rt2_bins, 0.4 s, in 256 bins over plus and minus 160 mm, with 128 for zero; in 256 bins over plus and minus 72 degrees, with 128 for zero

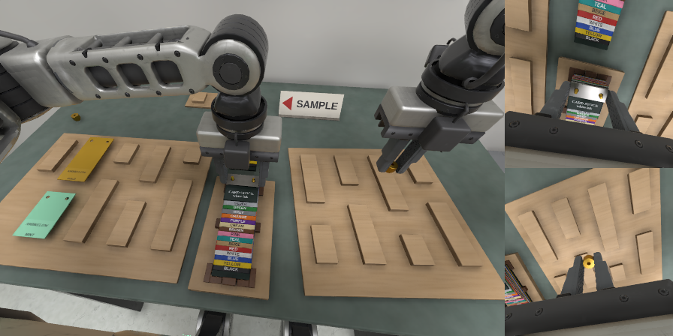R 360 -191 105, 0 0 -100, 0 -100 0, 17. L 340 49 61, -1 0 -100, 0 -100 0, 58. Base. Head 6 52. Camera 115 8 375, 62 7 -78, 11 -99 0

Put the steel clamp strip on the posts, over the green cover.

0 128 129 128 128 128 128 227 128 128 128 128 128 128 87 128 128 128 128 128
